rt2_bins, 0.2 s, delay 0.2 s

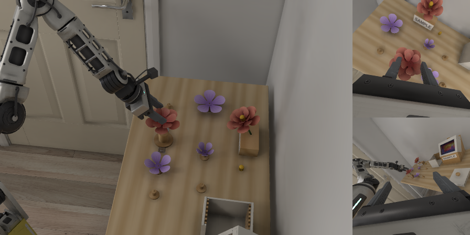R 310 -54 298, 21 98 -7, 88 -22 -43, 110. L 279 579 152, 42 43 -80, 72 -70 0, 50. Base. Camera 834 -147 1221, -36 53 -77, 82 57 1

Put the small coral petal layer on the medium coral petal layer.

0 128 128 128 128 128 128 0 128 129 128 128 128 128 139 128 128 128
